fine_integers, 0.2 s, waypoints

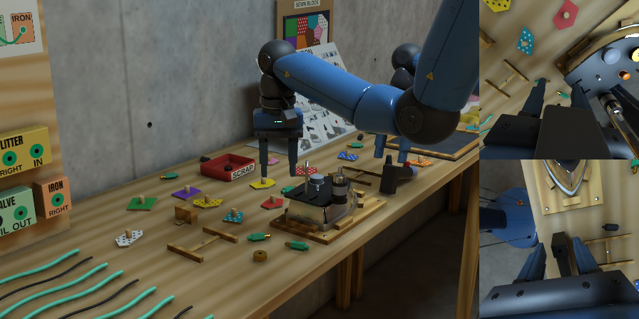R 465 -76 95, -5 26 -96, 98 17 0, 48. L 503 245 130, 0 -1 -100, -65 -76 1, 46. Base. Camera -308 1007 536, 73 -60 -33, -64 -77 -2
46502,-7627,9494,-18803,-22391,-2503,4825,50282,24520,12967,29412,-10814,-33,4634,0,0,0

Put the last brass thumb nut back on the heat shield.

46492,-7638,9493,-18804,-22393,-2498,4825,49968,29279,12278,31085,-4464,-43,4634,-11,-7,0
